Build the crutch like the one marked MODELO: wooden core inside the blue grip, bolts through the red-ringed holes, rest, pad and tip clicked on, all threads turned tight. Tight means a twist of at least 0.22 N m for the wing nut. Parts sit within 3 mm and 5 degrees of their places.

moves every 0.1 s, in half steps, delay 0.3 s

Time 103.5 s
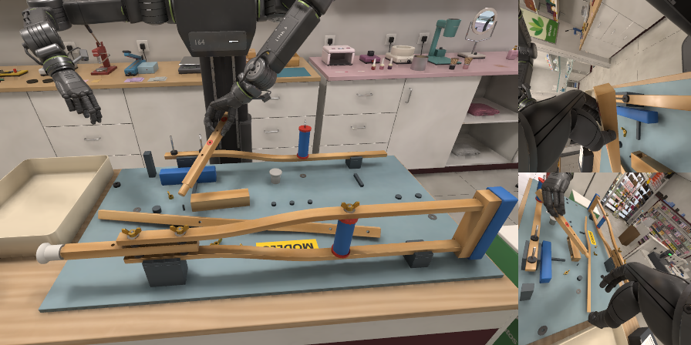C534 R390571425500600500576500435042t513512605i520566605m506567605r492534555l482533550e337518504 L468591442472586458584500445016t513474604i519446605m504445605r490454600l476448592e545496467

L457500518500550500500e449516483
L455500518500550500500e455526484
L455498518500550500500e459530485
L456498516500548500500t505473488e461536486
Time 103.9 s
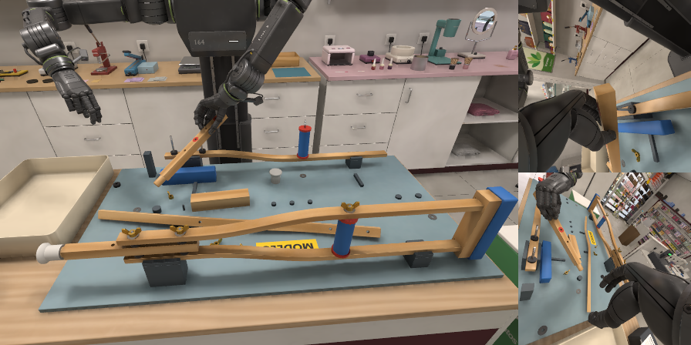C534 R390571425500600500576500435042t513512605i520566605m506567605r492534555l482533550e337518504 L460591445462587468565500424016t513474604i519446605m504445605r490454600l476448592e533494463

L456498516499548502500e461542486
L456498516499546502500e462542488
L458498517499544502500e459542489
L465498515498538499500e465540491
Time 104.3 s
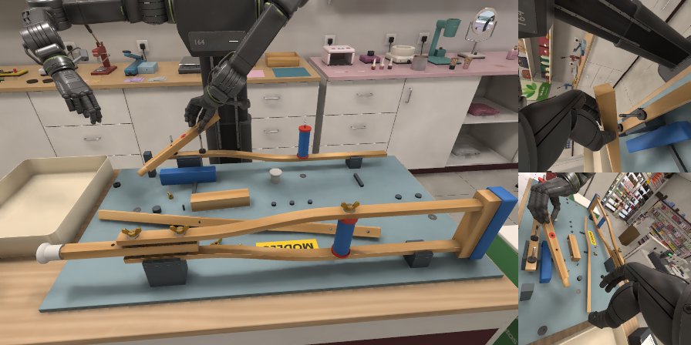C534 R390571425500600500576500435042t513512605i520566605m506567605r492534555l482533550e337518504 L452591448454587481540500408016t513474604i519446605m504445605r490454600l476448592e525499461

L472498511498532499500
L482498508500522500500
hold
L498500506499504502500
